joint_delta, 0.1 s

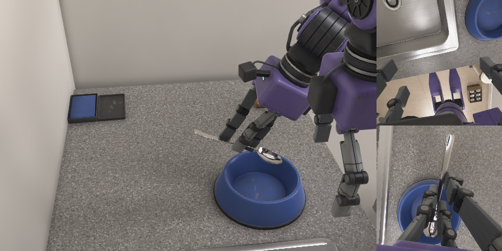R joints 26 137 14 122 104 -55 -117, 566 -263 140, 46 -7 -89, -16 -99 0, 7. L joints 153 51 -78 96 -57 100 -98, 485 -49 251, 0 0 -100, 0 -100 0, 128. Torso joints 330. Camera 738 345 657, -9 -79 -61, -99 12 0

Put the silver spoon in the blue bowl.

R465484543510490471529493 L501500500500500501500500
